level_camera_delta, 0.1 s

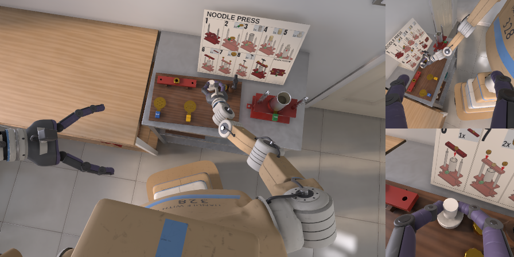R 84 1086 425, -14 57 81, 99 0 17, 17, tips 0 -16 145, 0 18 146. L -206 557 86, 75 64 17, 20 1 -98, 126, tips 0 75 146, 0 -74 147. Base. Camera 1921, 0 98 19, 100 0 0

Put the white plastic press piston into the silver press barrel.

R500481500500500500485t500525486i500461478 L500500500 B500500500
